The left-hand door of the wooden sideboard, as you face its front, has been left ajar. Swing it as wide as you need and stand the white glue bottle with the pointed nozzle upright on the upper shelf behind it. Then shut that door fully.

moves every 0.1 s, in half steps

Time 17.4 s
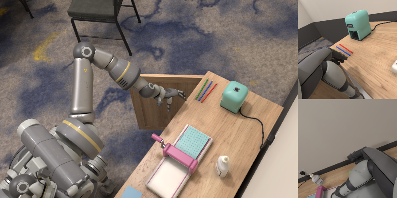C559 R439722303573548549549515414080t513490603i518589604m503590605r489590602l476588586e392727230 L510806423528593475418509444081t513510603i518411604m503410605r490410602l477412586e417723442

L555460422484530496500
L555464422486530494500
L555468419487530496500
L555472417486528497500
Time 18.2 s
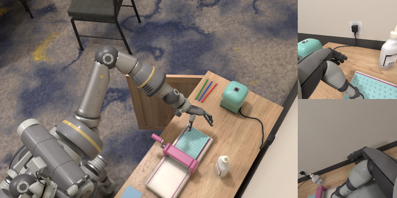C559 R439722303573548549549515414080t513490603i518589604m503590605r489590602l476588586e392727230 L534793386515584448402506482081t513510603i518411604m503410605r490410602l477412586e444714427

L558494419492516497500
L555496431493512499500
L548498441496508499500
L537498458497504497500
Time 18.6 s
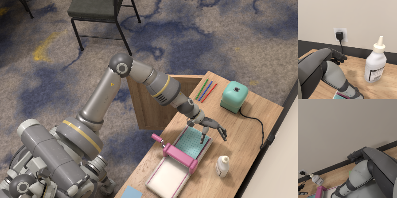C559 R439723303573548549549515414080t513490603i518589604m503590605r489590602l476588586e392727230 L545792370510581442401507491081t513510603i518411604m503410605r490410602l477412586e457716417

L524498473499502499500
L513500487
hold
L500500500
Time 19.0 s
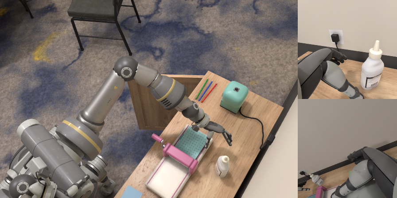C559 R439723303573548549549515414080t513490603i518589604m503590605r489590602l476588586e392727230 L549792366510581442401507492081t513510603i518411604m503410605r490410602l477412586e461716415

hold
L500500497t500499501i500502501m500502500r500502500l500501501
L506508483t500495501i500505501m500505500r500505500l500504502
L510516465499502499500t500492501i500508501m500508500r500508500l500506503
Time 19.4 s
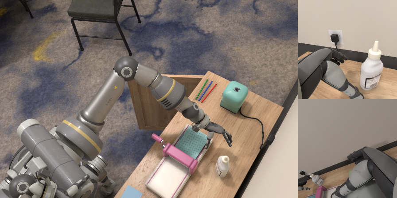C559 R439722303573548549549515414080t513490603i518589604m503590605r489590602l476588586e392727230 L549793365510581442401507492081t513509604i518413605m503412605r490412602l477414587e462717415

L513522451t500489501m500510500r500510500l500507504
L514522443i500505500m500505500r500505500
L511520446i500504500m500505500r500505500l500501500
L509518455t500495501i500506501r500502500l500501501
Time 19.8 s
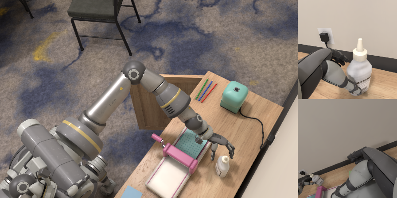C559 R439723303572548549549515414080t513490603i518589604m503590605r489590602l476588586e392727230 L552797353510580441401508493064t513498606i518421605m503421605r490421602l477421590e468726416

L506516463t500508498i500501500m500501500r500501500
L506512469t500505499i500501500m500501500r500501500e518520493
L503506483t500501499i500499499e511508492
L500502494
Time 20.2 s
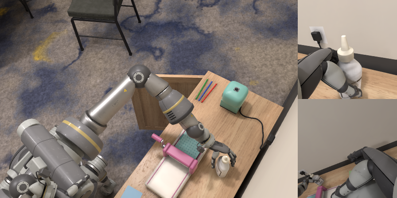C559 R439723303572548549549515414080t513490603i518589604m503590605r489590602l476588586e392727230 L553800347510580441401508493066t513502605i518423606m503423605r490422602l477421590e471731415

Lt500492501i500503500m500503500
Lt501476499i500513500m500507499
Lt500499500i500501500m500501500r500501500l500502501
Lt500501499i500501500m500502500r500505500l500505502
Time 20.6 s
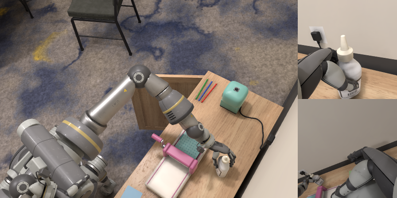C559 R439723303572548549549515414080t513490603i518589604m503590605r489590602l476588586e392727230 L553800347510580441401508493044t513486605i518431605m503428605r490423602l477421590e471731415

Lt499505499i500501500m500504501l500508501
Lm500505500r500505500l500504501
Lt500497500i500505500m500505500r500505500l500504500
Lt500495500i500505500m500505500r500505500l500504500
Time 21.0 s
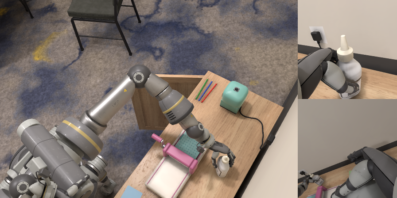C559 R439723303572548549549515414080t513490603i518589604m503590605r489590602l476588586e392727230 L553800347510580441401508493047t512491604i518432605m503431605r490429602l477428592e471731415

Li500505500m500505500r500505500
Lt500496500i500505500m500505500r500505500l500504500
Lt500496500i500499500m500505500r500505500l500504500
Lt500501500m500505500r500505500l500504500
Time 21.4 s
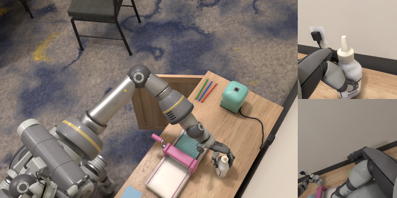C559 R439722303572548549549515414080t513490603i518589604m503590605r489590602l476588586e392727230 L553800347510580441401508493039t513487605i518436606m504436605r490435602l477433592e471731415

Lt501492499i500505499m500502499r500506500l500506500
Lt501484497i500511498m500504498r500505500
Lt501478495i500513498m500504498
Lr500503499
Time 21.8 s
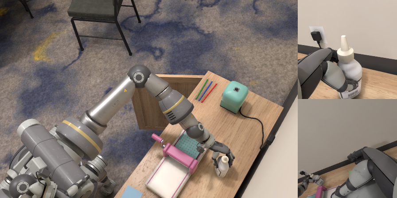C559 R439723303572548549549515414080t513490603i518589604m503590605r489590602l476588586e392727230 L553800347510580441401508493036t513485604i518437605m503437605r490439602l477439592e471731415

Lt501479495i499512498m500506499l500502500
Lm500507499r500504499
Lr500503499
L500496500
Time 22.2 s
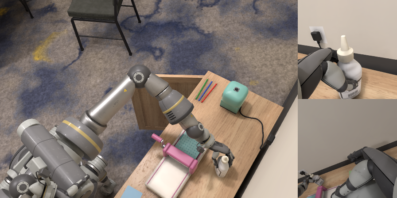C559 R439722303572548549549515414080t513490603i518589604m503590605r489590602l476588586e392727230 L553800347510580441401508493035t513485604i517437605m503438605r489440602l477441592e471731415

L501482501
L504464507
L508444525501500501500
L513432550
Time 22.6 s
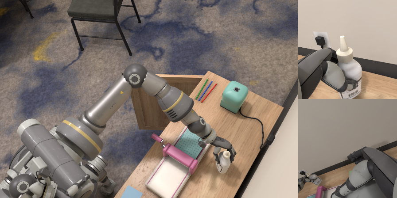C559 R439722303572548549549515414080t513490603i518589604m503590605r489590602l476588586e392727230 L554792351510580441400507493035t513485604i517437605m503438605r489440602l477441592e469721409

L513434575501500499500e469422435
L511448593e473462482
L507464606t500479495e477488517
L501474609
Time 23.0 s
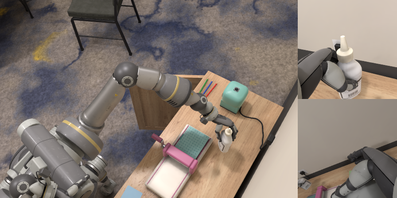C559 R439723303572548549549515414080t513490603i518589604m503590605r489590602l476588586e392727230 L556781371510581442401507493035t513485604i517437605m503438605r489440602l477441592e463710403

L494482610
L491484610
L484488609
L480492607
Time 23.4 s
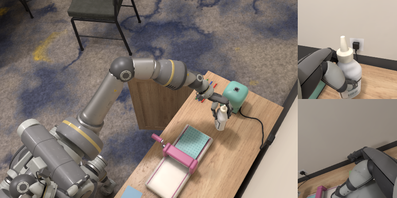C559 R439723303572548549549515414080t513490603i518589604m503590605r489590602l476588586e392727230 L554779395510581442401507493035t512485604i517437605m503438605r489439602l477441592e459711410

L474494607
L472498607
L465500606
L459504603
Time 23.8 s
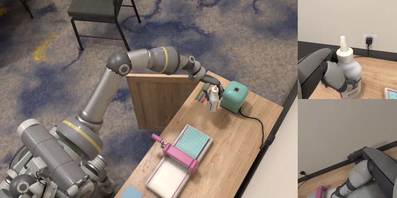C559 R439723303572548549549515414080t513490603i518589604m503590605r489590602l476588586e392727230 L548779419510581442401508493035t512485604i517437605m503438605r489439602l477441592e455714418

L455508599
L450512598
L446518593500502500500
L440526588
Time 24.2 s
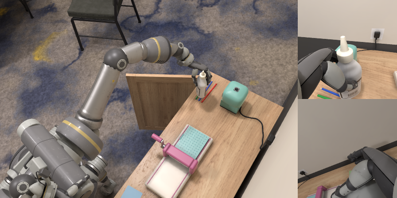C559 R439723303572548549549515414080t513490603i518589604m503590605r489590602l476588586e392727230 L536782440510580441400508494035t512485604i517437605m503438605r489439602l477441592e450719427

L435534582
L429542573
L428554561
L429566545
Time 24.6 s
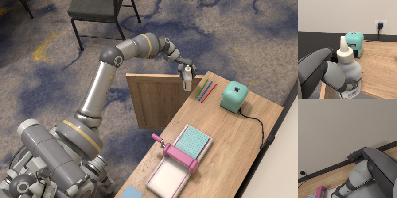C559 R439722303572548549549515414080t513490603i518589604m503590605r489590602l476588586e392727230 L521793455510580441400508494035t512485604i517437605m503438605r489439602l477441592e443724435

L433576527
L436586510
L446594491e494524517
L456596476
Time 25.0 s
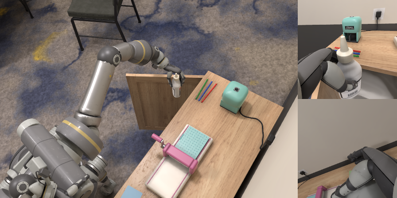C559 R439722303572548549549515414080t513490603i518589604m503590605r489590602l476588586e392727230 L509813456510580441400508494035t512485604i517438605m503438605r489439602l477441592e440730440

L468598465
L479596456500498500500
L487594448
L494592443
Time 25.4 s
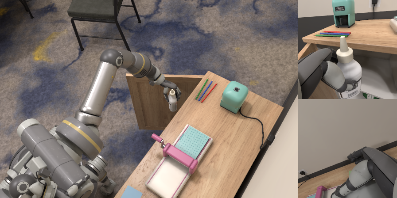C559 R439723303572548549549515414080t513490603i518589604m503590605r489590602l476588586e392727230 L504834446510580441401508493035t512485604i517438605m503438605r489439602l477441592e440738444

L503590441501498501500
L509590438
L514588435
L521584434500498500500
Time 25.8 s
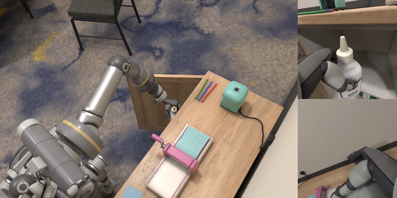C559 R439723303572548549549515414080t513490603i518589604m503590605r489590602l476588586e392727230 L506854432510581442401507492035t512485604i517438605m503438605r489439602l477441592e445751445

L527582434
L531580432500498500500
L537576432500498500500
L543574435
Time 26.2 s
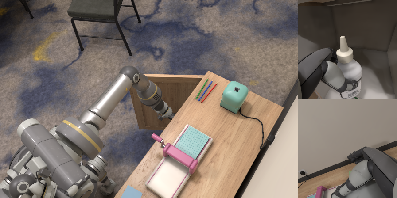C559 R439723303572548549549515414080t513490603i518589604m503590605r489590602l476588586e392727230 L514871417511580442401507491035t512485604i517438605m503438605r489439602l477441592e455766442

L550570436500496500500
L554566438
L550556448
L544546459501498499500
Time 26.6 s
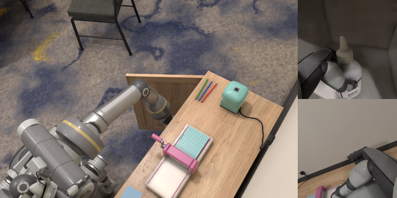C559 R439723303572548549549515414080t513490603i518589604m503590605r489590602l476588586e392727230 L525885404512580442401507489035t512485604i517438605m503438605r489439602l477441592e465781433

L534534475e525538466
L523524486500498500500e520526475
L511510494
hold
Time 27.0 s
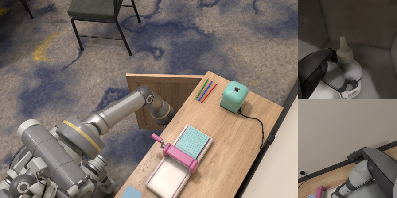C559 R439723303572548549549515414080t513490603i518589604m503590605r489590602l476588586e392727230 L529890401513580442401507488035t512485604i517437605m503438605r489439602l477441592e469787427

L500498500
hold
hold
L499504501
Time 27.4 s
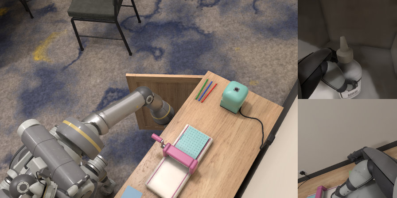C559 R439723303572548549549515414080t513490603i518589604m503590605r489590602l476588586e392727230 L529890401513580442401507488035t512485604i517437605m503438605r489439602l477441592e469787427

L499508501
L500510500
L500510500
L499510501m501507498r500502500
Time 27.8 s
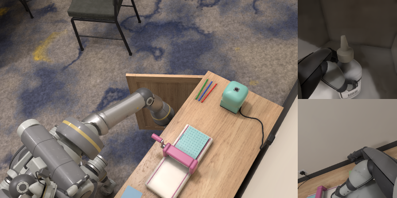C559 R439722303573548549549515414080t513490603i518589604m503590605r489590602l476588586e392727230 L529892401514580442401508488035t513485604i517437605m503438605r489439602l477441592e470789426

L500498500
hold
hold
hold
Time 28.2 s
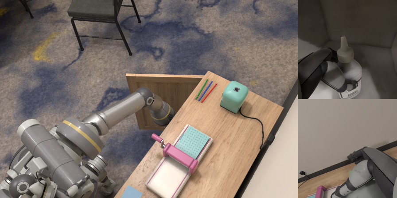C559 R439723303573548549549515414080t513490603i518589604m503590605r489590602l476588586e392727230 L529892401513580442401507488035t512485604i517438605m504438605r489439602l477441592e469788426

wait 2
L499500501t500489498i500506499m500503499r500501500
L499502501t500501500i500501500m500501500r500501500
Li500499500m500499500r500499500l500499500
hold
Lt500499500i500499500m500499500r500498500l500498500
Lt499500500i500499500m500499500r500498500l500498500
Lt500504500i500495500m500495500r500495500l500494500
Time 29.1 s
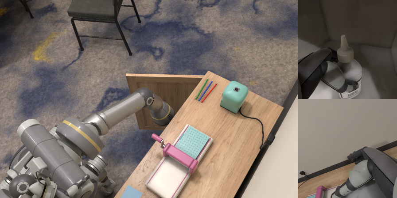C559 R439723303572548549549515414080t513490603i518589604m503590605r489590602l476588586e392727230 L529892401513580442401507488040t512488604i517435605m504436605r489437602l477439592e469789426

Lt500508500i500491500m500491500r500490500l500488500
Lt500510500i500489500m500489500r500488500l500487500
Lt500510500i500489500m500489500r500487500l500488498
L497498508t500510500i500490500m500489500r500488500l500491497
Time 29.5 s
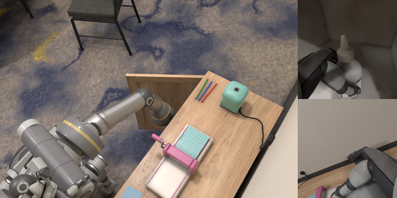C559 R439723303572548549549515414080t513490603i518589604m503590605r489590602l476588586e392727230 L529892401513580442401507488063t512499605i518422606m503423606r489423602l477424591e470789426

L491496520t500510500i500490500m500489500r500489500l499489496
L484492533t500510499i500491499m500489500r500490500l499489495
L480488542i500494499r501493500
L476484552i500497499
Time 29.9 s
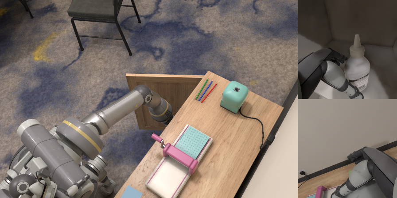C559 R439722303572548549549515414080t513490603i518589604m503590605r489590602l476588586e392727230 L525890409513580442401507488081t512509604i518412605m503411606r489411602l476412586e468787429

L472480559r500498500
L467474564
L469470565
L476474552
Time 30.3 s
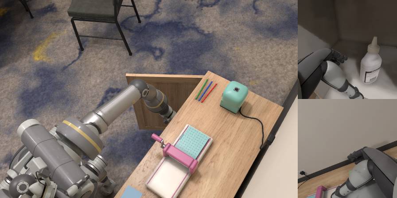C559 R439722303573548549549515414080t513490603i518589604m503590605r489590602l476588586e392727230 L519884423513580442401507488081t512510603i518412605m503411606r489410602l476412586e464781434

L484480535
L491490517
hold
hold
hold
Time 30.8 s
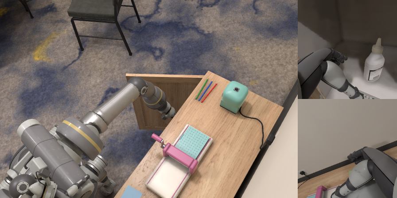C559 R439723303572548549549515414080t513490603i518589604m503590605r489590602l476588586e392727230 L517882426513580442401507488081t512510603i518412605m503411606r489410602l476412586e462779435

L496486510506502500500
L490466521513506501500
L483440531517510500500
L476420535516512499500
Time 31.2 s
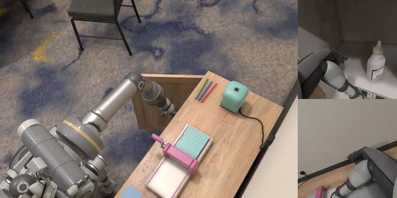C559 R439722303572548549549515414080t513490603i518589604m503590605r489590602l476588586e392727230 L515875431511585448401508492081t512510603i518412605m503411606r489410602l476412586e459771439

L470408541516512499500e435414537
L467404544516512499500e433414530
L463406545514510500500
L460410548514510500500
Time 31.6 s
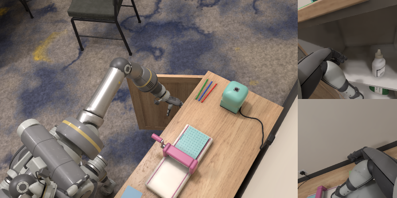C559 R439722303573548549549515414080t513490603i518589604m503590605r489590602l476588586e392727230 L508855441508590458400509502081t512510603i518412605m503411606r489410602l476412586e445752446

L459412552513510499500
L456414555514510497500
L453420558514510497500
L453424561516510499500
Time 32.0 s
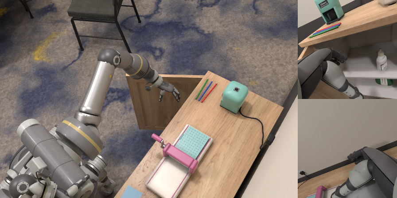C559 R439722303573548549549515414080t513490603i518589604m503590605r489590602l476588586e392727230 L499836453507594467401511510081t512510603i518412605m503411606r489410602l476412586e437736444

L452428568516510499500
L449432571517510497500
L449440573520510497500
L449448579521510499500
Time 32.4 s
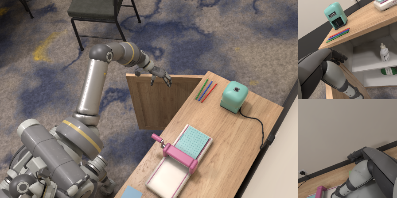C559 R439722303573548549549515414080t513490603i518589604m503590605r489590602l476588586e392727230 L488822469507598480402511519081t512510603i518412605m503411606r489410602l476412586e431726441

L450460586523508497500e473494501
L453470592525508497500e473508510
L460486596528508497500
L470504595530508496500
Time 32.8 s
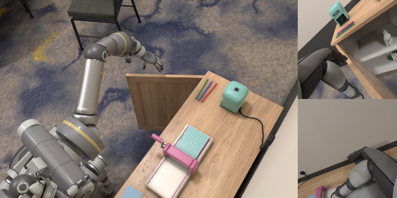C559 R439722303573548549549515414080t513490603i518589604m503590605r489590602l476588586e392727230 L478815489508600499404508527081t512510603i518412605m503411606r489410602l476412586e426728443

L484534575525508497500
L494560548518504499500
L500576520
L499576499504500501500
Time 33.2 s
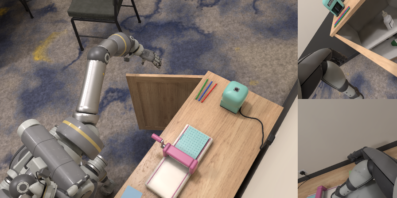C559 R439723303572548549549515414080t513490603i518589604m503590605r489590602l476588586e392727230 L476826501510599511405506532081t512510603i518412605m503411606r489410602l476412586e426739448

L499560487
L499540484
L499520490
hold
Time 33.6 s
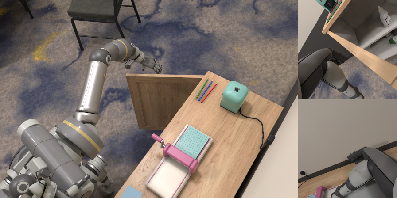C559 R439722303572548549549515414080t513490603i518589604m503590605r489590602l476588586e392727230 L476836499510599512405505532081t512510603i518412605m503411606r489410602l476412586e426743450

L500502500
hold
L501500499
L499504490499500499500
L496508482
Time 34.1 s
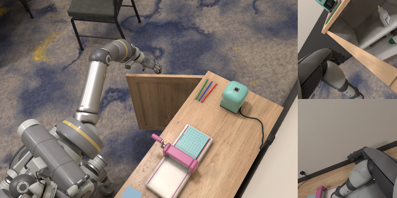C559 R439723303572548549549515414080t513490603i518589604m503590605r489590602l476588586e392727230 L476836498510599512405506532081t512510603i518412605m503411606r489410602l476412586e426743450

L496508473500502497500
L494506466501506496500
L494504452504508493500
L493506434506510492500
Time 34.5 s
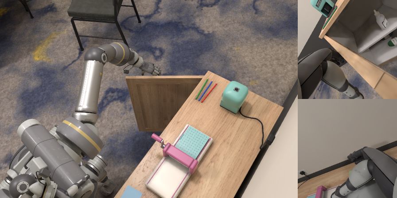C559 R439723303572548549549515414080t513490603i518589604m503590605r489590602l476588586e392727230 L474838490514598513407508535081t512510603i517412605m503411606r489410602l476412586e421740449

L499504417506510489500i501498500
L504504405506512489500i501498499
L511504398504512490500i501498499
L519504397503512489500
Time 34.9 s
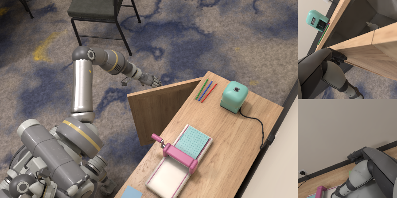C559 R439722303573548549549515414080t513490603i518589604m503590605r489590602l476588586e392727230 L475839471522596516411514543081t512510603i518411604m503411606r489410602l476412586e408737449

L530504400501510490500
L537504407500508492500i501498500
L540504415499508493500i500499500
L543502424497506494500i500500501
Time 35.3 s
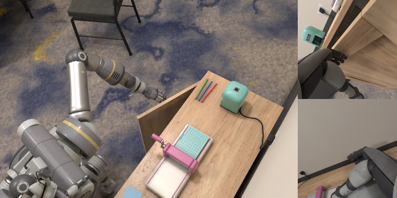C559 R439723303572548549549515414080t513490603i518589604m503590605r489590602l476588586e392727230 L483839450530594514415520549081t512510603i518409604m503411606r489410602l476412586e400744451

L543502435497504494500
L542504443499504496500
L538502453497504497500
L534500460497504497500
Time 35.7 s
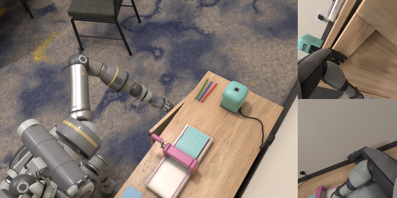C559 R439722303572548549549515414080t513490603i518589604m503590605r489590602l476588586e392727230 L492840437533594512417523551081t512510603i518411604m503411606r489410602l476412586e400753453

L530502468497502497500
L525502475
L520502480497502500500
L514500486
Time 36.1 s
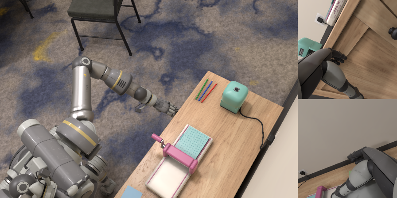C559 R439722303573548549549515414080t513490603i518589604m503590605r489590602l476588586e392727230 L497840431535593509418525552081t512510603i518410604m503411606r489410602l476412586e403759454

hold
L501500499
hold
L500500500
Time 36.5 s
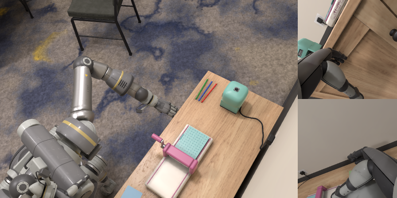C559 R439723303573548549549515414080t513490603i518589604m503590605r489590602l476588586e392727230 L498840430534593509418525552081t512510603i518410604m503411606r489410602l476412586e403759454

L499500501
L486498511
L470498524
L455496540
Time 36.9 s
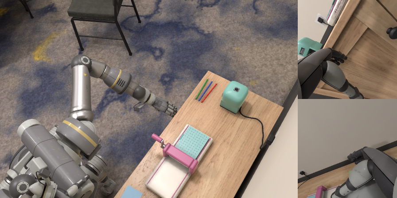C559 R439722303572548549549515414080t513490603i518589604m503590605r489590602l476588586e392727230 L494840434535593509418525552081t512510603i518410604m503411606r489410602l476412586e402756453

L445494552
L443492559
L450492558
L462492547
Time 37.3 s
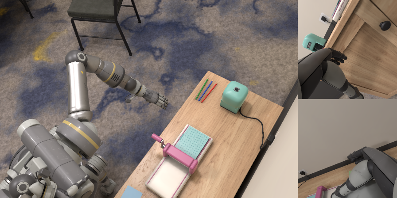C559 R439722303573548549549515414080t513490603i518589604m503590605r489590602l476588586e392727230 L483838446535593509418525552081t512510603i518410604m503411606r489410602l476412586e399745451

L475494531
L489498517
L497500506
hold
